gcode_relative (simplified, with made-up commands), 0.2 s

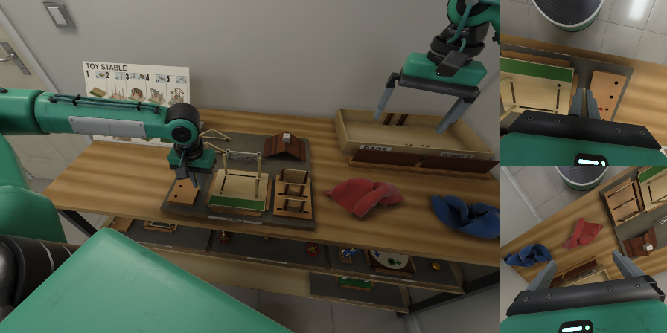R 625 -100 313, 0 0 -100, 0 100 0, 110. L 415 342 91, -1 1 -100, -31 95 1, 7. Camera 128 36 574, 62 30 -72, 44 -90 0

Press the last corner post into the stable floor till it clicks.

T1 G91 G1 X-0.6 Y0.1 Z0.3
T2 G91 G1 X19.4 Y-34.6 Z0.4 A0.0 B0.0 C0.0 S0.1
